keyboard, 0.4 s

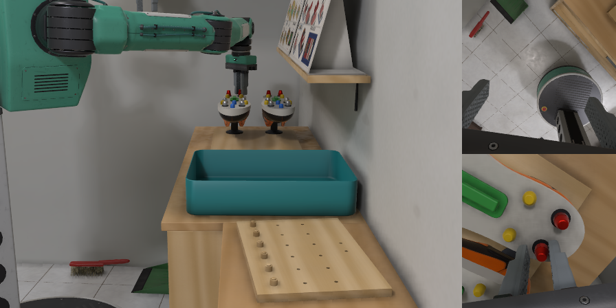R 33 267 1934, 0 100 0, -64 0 77, 23. L -299 -6 2098, 0 100 0, 55 0 -84, 110. Base. Camera 431, 0 24 97, 100 0 0

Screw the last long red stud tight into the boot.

R> r1 s1 x23
